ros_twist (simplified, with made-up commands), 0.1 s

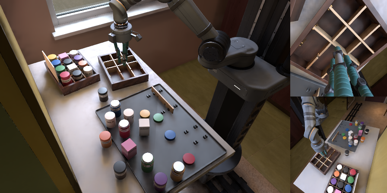R 435 -389 77, 0 0 -100, -22 -98 0, 25. Camera 853 464 779, -38 -58 -72, -84 53 2

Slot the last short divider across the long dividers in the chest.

twist: {linear: {x: -0.023, y: 0.144, z: 0.021}, angular: {x: -0.01, y: -0.01, z: -0.67}}
gripper: {position: 0.025}
